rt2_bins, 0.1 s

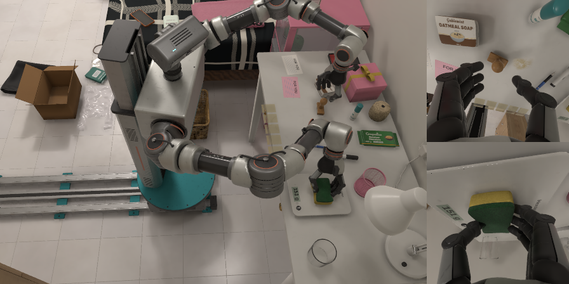R 658 -231 50, 5 -46 -89, 99 17 -3, 43, tips 0 -32 146, 23 29 147, 0 28 147, -23 27 147. L 653 175 124, 0 1 -100, 44 -90 0, 51, tips 0 35 145, 23 -34 146, 0 -34 146, -23 -34 146. Base. Camera 314 -808 1215, -7 52 -85, 99 16 2

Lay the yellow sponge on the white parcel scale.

0 128 128 128 128 128 128 171 128 123 129 128 132 129 128 132 129 128 133 129 128 128 128 128 128 128 151 128 128 128 128 128 128 128 128 128 128 128 128 128 128 128
